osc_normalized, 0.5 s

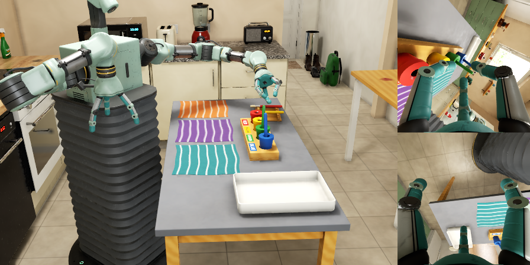R 342 -248 252, 0 0 -100, 0 100 0, 142, tips 0 -82 147, 71 41 147, -71 41 147. L 545 460 163, 63 -63 -47, 76 36 54, 34, tips 0 25 146, 22 -13 147, -21 -13 146. Base. Camera 1314 -1033 739, -56 72 -41, 80 60 -3

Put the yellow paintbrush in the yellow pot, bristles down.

[0.000, 0.000, 0.000, 0.000, 0.000, 0.000, -1.00, 0.000, 0.000, 0.000, 0.000, 0.000, 0.000, 0.000, 0.000, 0.000, -0.090, 0.232, -0.020, 0.136, 0.413, 0.332, 0.52, 0.000, 0.000, 0.000, 0.000, 0.000, 0.000, 0.000, 0.000, 0.000, 0.000, 0.000, 0.000]
